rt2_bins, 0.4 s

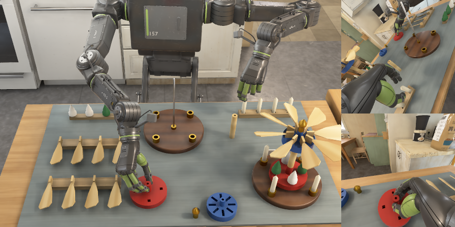R 747 -10 50, 24 52 -82, 90 -43 0, 13, tips 15 33 124, 23 61 125, 6 60 125, -10 40 64, -21 39 58. L 370 302 109, -1 -1 -100, -91 42 0, 32, tips 15 -24 124, 23 -70 125, 6 -71 125, -10 -40 66, -21 -39 59. Base. Camera 1512 104 1008, -75 -4 -66, -6 100 0

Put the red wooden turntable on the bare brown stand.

0 90 136 186 128 129 128 255 129 130 128 128 127 128 128 127 127 128 128 125 127 128 127 128 128 128 128 128 128 171 128 128 128 128 128 128 128 128 128 128 128 128 128 128 128 128 128 128
